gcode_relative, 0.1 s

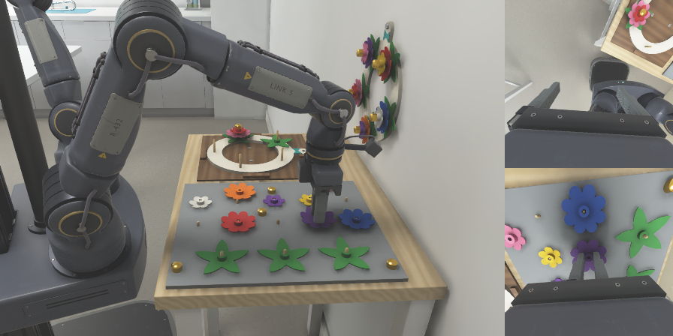R 490 -319 33, 0 0 -100, -31 -95 0, 17. L 299 278 252, 0 0 -100, 0 -100 0, 110. Base. Camera 127 -875 473, 33 82 -47, 93 -37 1

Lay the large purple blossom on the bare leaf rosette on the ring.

T1 G91 G1 X0.0 Y1.9 Z8.1 A0.0 B0.0 C0.0 S15.0
